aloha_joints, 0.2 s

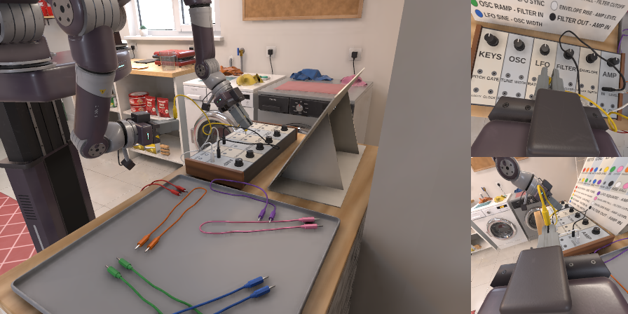R joints 21 52 60 92 -75 -90 -23, 353 -70 1022, 56 82 -10, 82 -57 -1, 2. L joints -2 50 29 98 -21 -38 2, 529 118 965, 60 -25 -76, -38 -92 0, 10. Torso joints 879. Base. Camera 655 -825 1286, -16 89 -42, 99 16 -3
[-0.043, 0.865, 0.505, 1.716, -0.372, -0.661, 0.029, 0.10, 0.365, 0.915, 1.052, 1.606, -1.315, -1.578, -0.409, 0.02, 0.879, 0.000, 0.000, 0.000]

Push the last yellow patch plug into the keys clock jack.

[-0.043, 0.905, 0.511, 1.683, -0.364, -0.676, 0.019, 0.00, 0.366, 0.915, 1.052, 1.606, -1.316, -1.579, -0.409, 0.00, 0.879, 0.000, 0.000, 0.000]
